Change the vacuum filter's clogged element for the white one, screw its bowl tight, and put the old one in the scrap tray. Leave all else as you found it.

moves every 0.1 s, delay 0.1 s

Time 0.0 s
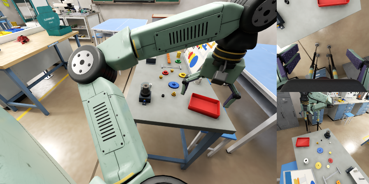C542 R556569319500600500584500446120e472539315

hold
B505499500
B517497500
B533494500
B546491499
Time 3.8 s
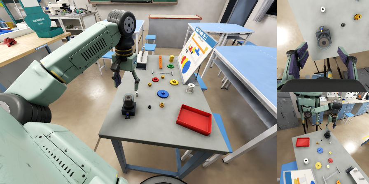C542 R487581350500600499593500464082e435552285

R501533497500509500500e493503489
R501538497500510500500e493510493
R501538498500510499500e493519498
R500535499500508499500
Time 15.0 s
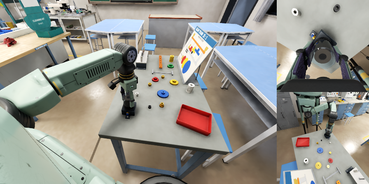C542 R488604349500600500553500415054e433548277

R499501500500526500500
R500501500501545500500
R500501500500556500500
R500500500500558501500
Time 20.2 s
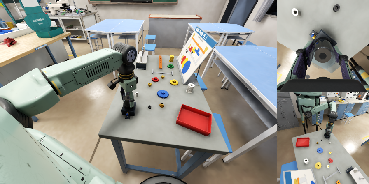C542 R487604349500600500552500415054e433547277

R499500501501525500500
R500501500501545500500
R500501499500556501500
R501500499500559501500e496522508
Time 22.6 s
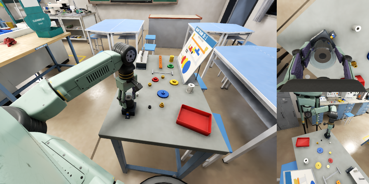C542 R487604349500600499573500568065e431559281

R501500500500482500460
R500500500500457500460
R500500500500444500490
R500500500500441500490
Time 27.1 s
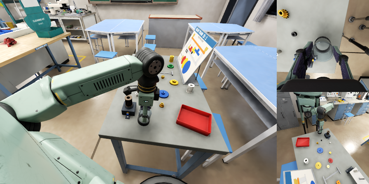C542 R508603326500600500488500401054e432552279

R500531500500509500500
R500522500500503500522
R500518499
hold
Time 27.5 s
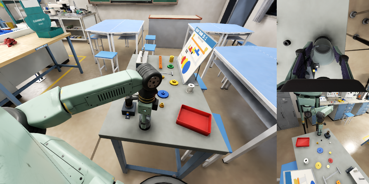C542 R508615326500600500477500403057e430559280

hold
hold
hold
hold
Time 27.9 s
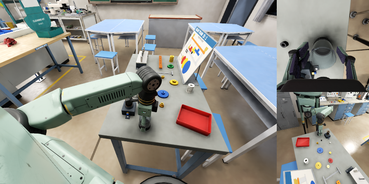C542 R508616326500600500478500403077e430560280

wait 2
R500488501
R500474501500501500500e502492500
R500458500500506500500e504487500
R499450500500511500483e505486501
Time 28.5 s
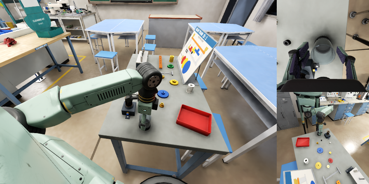C542 R508613326500600500478500403077e431558280

R497451503500516500500
R493459508500519500500
R484475519499520500500e503489498
R474488531499520500500e501492496
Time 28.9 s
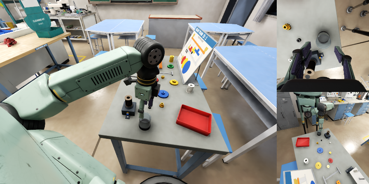C542 R507592327500600501458501409061e432554281

R466496539500521501500e501492495
R464500541501520501500e500502501
R469507536501518501500e499508505
R476516528500515500500e499506503
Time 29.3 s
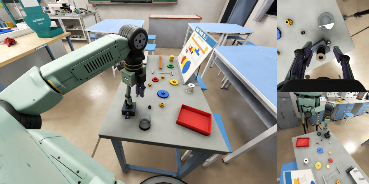C542 R494588341500600500434500425060e433552280

R486526516e498501497
R493533507501503501500e496505495
R499532502
R500526501
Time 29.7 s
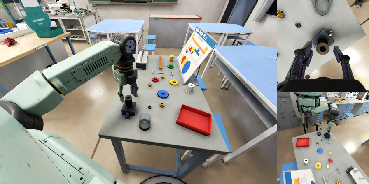C542 R487598349500600499424500435060e432554280

R500513500
hold
hold
R500500500500500500460
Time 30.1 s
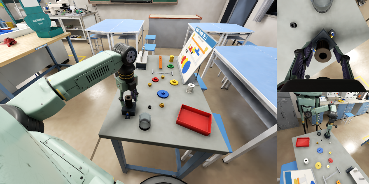C542 R487604349500600500424500435060e431557280

R500501500500500500460
R500500500500500500460
R500500500500500499460
R500500500500500500460
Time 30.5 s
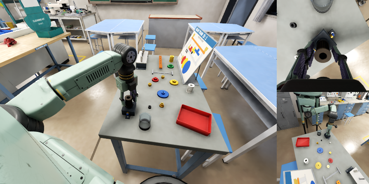C542 R487605349500600500424500435050e431557280

R500500500500500500462
hold
hold
hold
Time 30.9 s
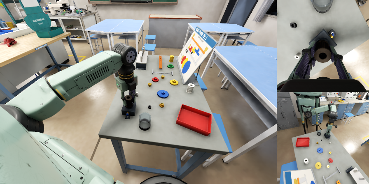C542 R487605349500600500424500435034e431557280

hold
R500490500
R500479500
R500471500
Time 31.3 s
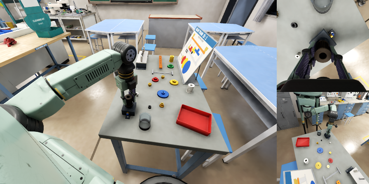C542 R487602349500600500424500435034e431556280

R501469500500501500500
R504470498500506500500
R510473497500511500500
R523484492500516500500
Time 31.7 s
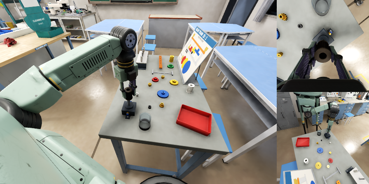C542 R488590349500600500421500439034e433551280

R536496488500519500500
R546503485500520500500
R552505483500520500500
R555506482499520500500
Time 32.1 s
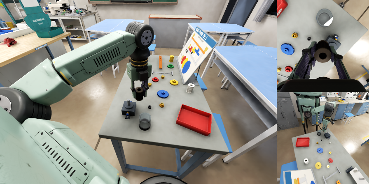C542 R504588344500600501407500462034e436549285

R555508482499520500500
R550515483500520499500
R542524485500520499500
R528536490500520499500e509523523
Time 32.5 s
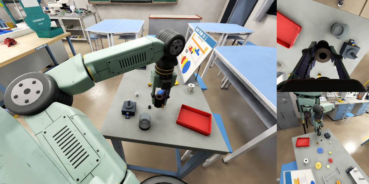C542 R525592337499600501400499490034e445548297

R516545495500520499500e503530518
R506546498500518499500
R502538500500514499500
R500529500500508500500
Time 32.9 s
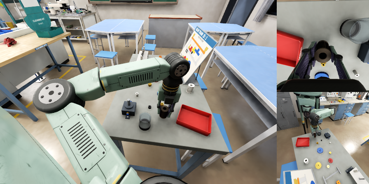C542 R531610335500600500402500517034e447558304

R500521500500503500526
R500511500
hold
hold
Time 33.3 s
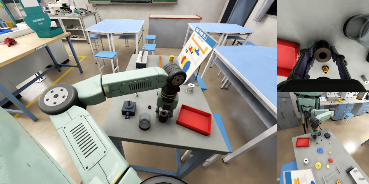C542 R531617335500600500402500522045e446563305

hold
hold
hold
hold
R500490500
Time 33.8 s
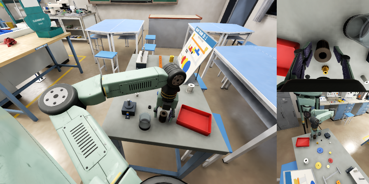C542 R531617335500600500402500522060e446563305

R500480500
R500468501
R502464502500503500500
R508466508500515500500
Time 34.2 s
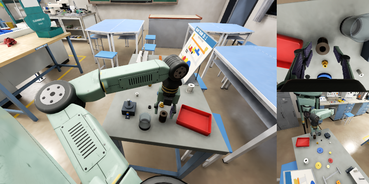C542 R531610335500600500402500522060e447559305

R514476514500530500500
R523487523500542501500e525495521
R529495530500548501500e531497525
R533500534500550500500e536505529
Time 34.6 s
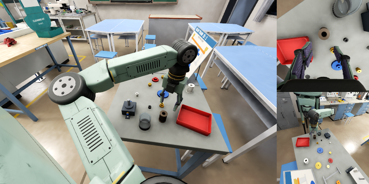C542 R538599342500600500422500563060e453556310

R534502536500552500500e537503526
R534503536501552500500e538498522
R534501536501553500500e539503521
R535501536501554499500e541509521
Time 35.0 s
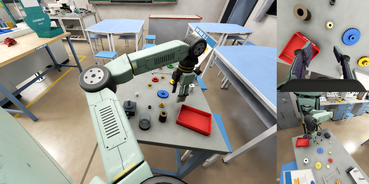C542 R552599357500600499484501599060e469556321

R535503536501555499500e543508519
R535502536501554500500e544497513
R534501536502553500500e545496511
R534502536502552499500
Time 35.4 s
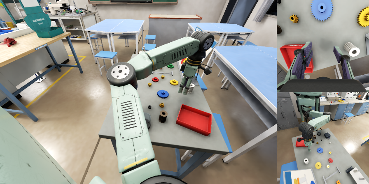C542 R566600372499600498558502582060e487558329

R534503536501553499500
R530505532501551500500
R526505527502547500500
R521507522502538499500
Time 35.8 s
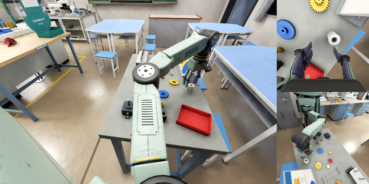C542 R579601386499600498598501521060e507560333

R515509516502526499500
R507507509501513500500
hold
R500500501501501500500
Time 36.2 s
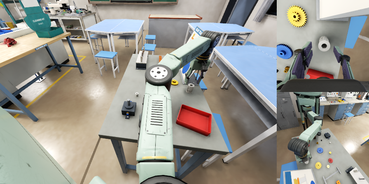C542 R584604391500600499599500489060e518562333

hold
hold
R502509500500499500496
R504518500
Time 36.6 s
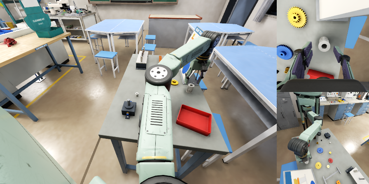C542 R584604391500600500599500488060e518562333

R503525500500500500500
R502526500
R500523500
R500518500
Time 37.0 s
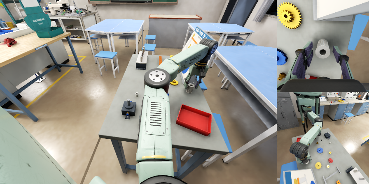C542 R585614391500600500599500489056e517566334

R499509500
R500503500
hold
R500500500500500500460
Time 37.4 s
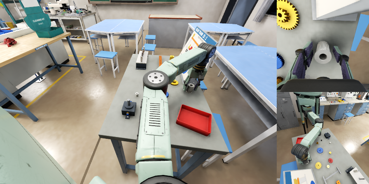C542 R585617391500600500599500489056e516569334

R500500500500500500460
R500500500500500500460
R500499500500500500460
R500500500500500500460
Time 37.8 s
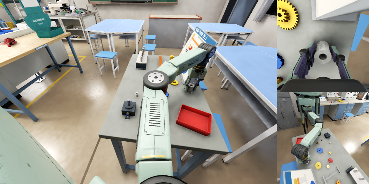C542 R585617391500600500599500489039e516569334

R500500500500500500465
hold
hold
hold
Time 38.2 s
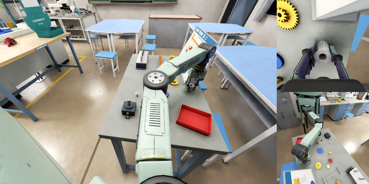C542 R585617391500600500599500489034e516569334

hold
R500488500
R499474500
R497457498
R492452496
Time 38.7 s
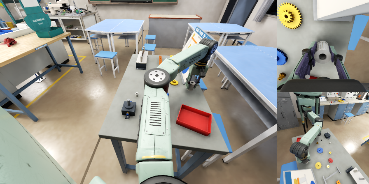C542 R585612391500600500599500489034e517566334

R480454492
R467464487
R455477482
R450488479
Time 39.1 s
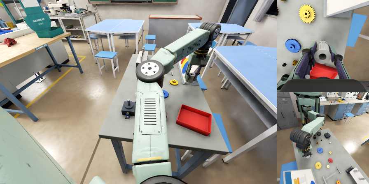C542 R576593387500600501599500489034e511557332

R446494478
R446495478e443490484
R445496477e443489479
R445496476e446492477
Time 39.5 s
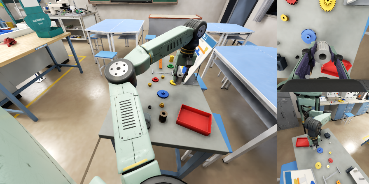C542 R554590378500600501599500489034e486554327

R447496477
R445496478
R445496477
R445496477
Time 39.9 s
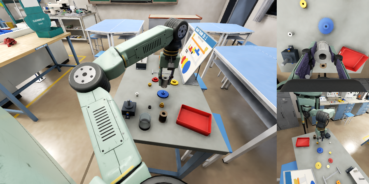C542 R532588368500600501599500489034e465552317

R445496477e458495462
R446496478e462489458
R447496478e465493458
R447497478
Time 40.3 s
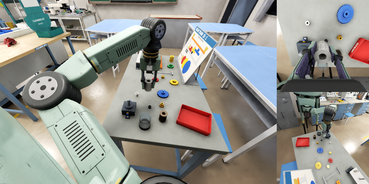C542 R510586359500600501599500489034e448551302

R452499480
R458502483
R468506487e484500472
R478510491e490492475
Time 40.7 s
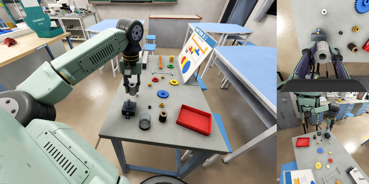C542 R491586351500600500599500489034e436553287

R490507495e496492486
Re499497495
hold
hold
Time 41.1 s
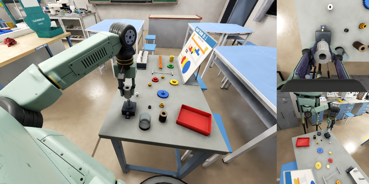C542 R487588349500600500599500489034e433551280

R500508501
R500517501
R500522500
R500520500
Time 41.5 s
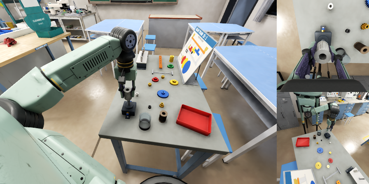C542 R487593349500600500599500488034e433552281

R500520500
R499522500
R499520500
R499517500
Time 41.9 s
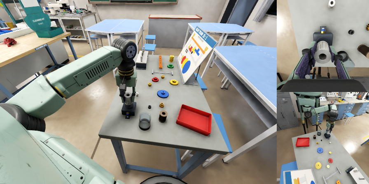C542 R487601349500600500599500489034e431557281

R499510500
hold
hold
R500500500
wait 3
R500500500500500500529
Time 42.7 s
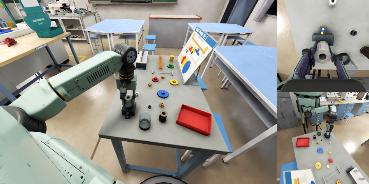C542 R487605349500600500599500489034e431559281

hold
hold
hold
hold
